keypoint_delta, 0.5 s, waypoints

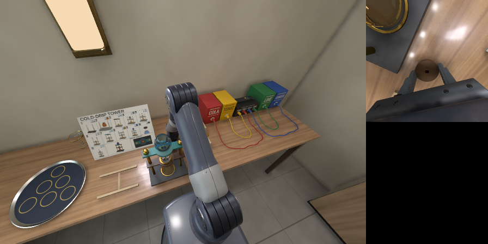R -61 782 486, 0 100 -1, -90 0 44, 57. Base. Camera 803, 0 72 69, 100 0 0

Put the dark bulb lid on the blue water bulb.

R498304501492500506513501497 B500500500
